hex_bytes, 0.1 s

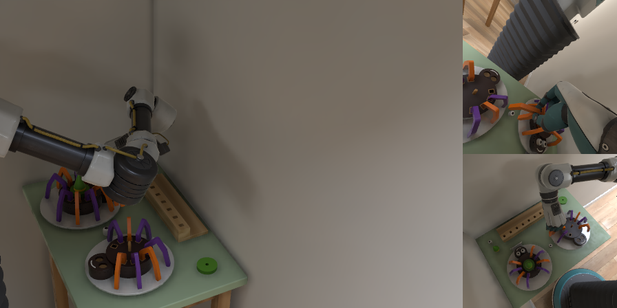R -243 961 1342, -11 98 15, -91 -4 -40, 0, tips 15 36 124, 17 56 125, 7 44 64, -10 41 57, -22 41 51. Base. Camera 1156, 4 54 84, 100 -7 0

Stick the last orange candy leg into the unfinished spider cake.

8CC89883E78078F61DFFF8008008008008008008008008008058157F6800800800800800800
